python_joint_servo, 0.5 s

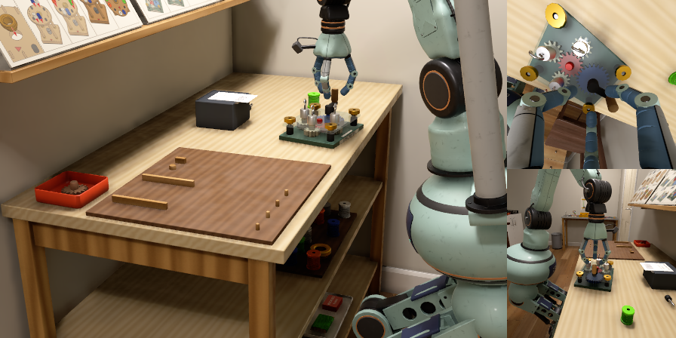R joints 45 11 113 10 48 42, 290 -299 108, 0 -1 -100, -7 -100 1, 48, tips 0 -32 146, 28 16 146, -27 16 146. Torso joints 155. Base. Camera -100 1387 554, 32 -88 -36, -94 -33 -1
arm.servo_j([0.791, 0.195, 1.966, 0.181, 0.845, 0.734])
arm.gripper.move(0.048)
arm.move_thumb(0.000, -0.032, 0.146)
arm.move_index(0.028, 0.016, 0.146)
arm.move_middle(-0.027, 0.016, 0.146)
torso.move(0.155)
base.move(0.000, 0.000, 0.000)

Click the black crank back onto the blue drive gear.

arm.servo_j([0.845, -0.101, 2.126, 0.170, 0.991, 0.707])
arm.gripper.move(0.050)
arm.move_index(0.029, 0.017, 0.147)
arm.move_middle(-0.029, 0.017, 0.146)
